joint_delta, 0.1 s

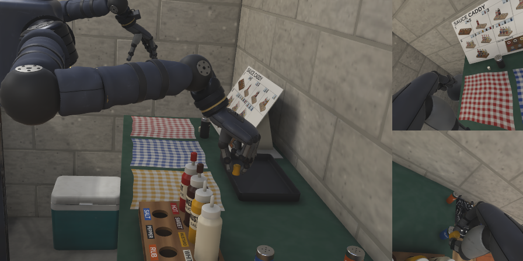R joints 110 101 -107 119 -121 69 -128, 430 -514 238, 1 0 -100, 87 -49 1, 3, tips 15 34 124, 16 59 125, 7 45 63, -10 43 56, -22 42 51. L joints 57 88 -42 132 67 -85 63, 430 375 303, 0 0 -100, -94 -34 0, 96, tips 15 12 123, 21 -106 124, 4 -106 125, -13 -107 122, -28 -104 102. Torso joints 790. Base. Camera 33 -1267 605, 35 88 -33, 94 -34 9

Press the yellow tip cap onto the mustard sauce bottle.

R530538478560497522494497t501515495i503485494m500500500r500500500l501499500 L499499499500499500501500 B500500500
